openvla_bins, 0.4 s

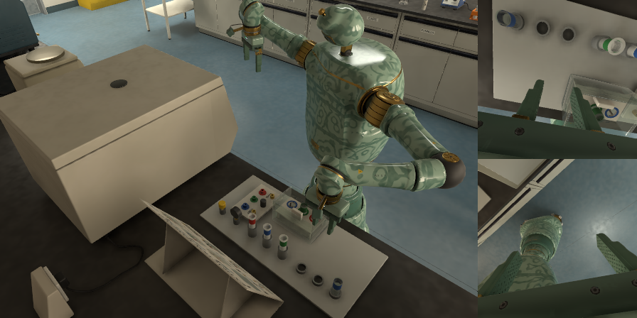R 54 -389 1443, 3 77 64, -36 -59 72, 110. L 246 195 1047, 3 77 64, -72 -43 55, 40. Base. Camera 990, -3 -77 -64

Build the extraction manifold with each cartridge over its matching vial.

128 128 128 128 128 128 255 143 192 88 128 128 129 93 128 128 128
